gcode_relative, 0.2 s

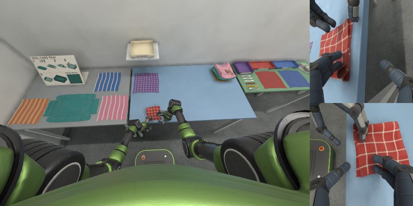R 449 -58 793, 18 53 -83, 97 5 24, 44, tips 0 -31 146, 12 30 147, -12 30 147. L 421 24 748, 55 -52 -65, -76 1 -65, 77, tips 0 47 146, 12 -46 147, -12 -47 146. Base. Camera 97 -3 1733, 48 -2 -88, -4 -100 0

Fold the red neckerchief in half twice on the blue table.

T1 G91 G1 X-7.6 Y-0.7 Z2.2 A-0.3 B-1.9 C-0.4 S47.9
T1 M100 (thumb) 0.0 -1.5 0.0
T1 M100 (index) 0.0 1.4 0.0
T1 M100 (middle) 0.0 1.2 -0.2
T2 G91 G1 X0.0 Y0.0 Z0.0 A0.0 B0.0 C0.0 S73.9
